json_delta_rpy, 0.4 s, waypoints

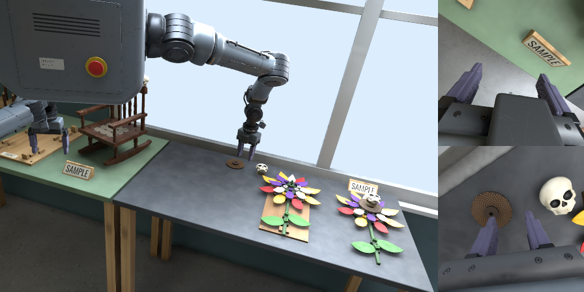R 350 -607 66, 0 0 -100, -69 -72 0, 46. L 250 170 123, 0 0 -100, 0 -100 0, 94. Base. Camera -874 -181 739, 87 -21 -45, -17 -98 13

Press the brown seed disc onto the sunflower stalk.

{"right": {"position": {"x": 27.8, "y": 28.3, "z": -29.8}, "rotation": {"roll": -0.1, "pitch": -0.1, "yaw": 2.8}}, "left": {"position": {"x": 0.1, "y": -0.1, "z": 0.1}}, "base": {"forward": -0.1, "left": 0.1, "turn_left": 0.0}}
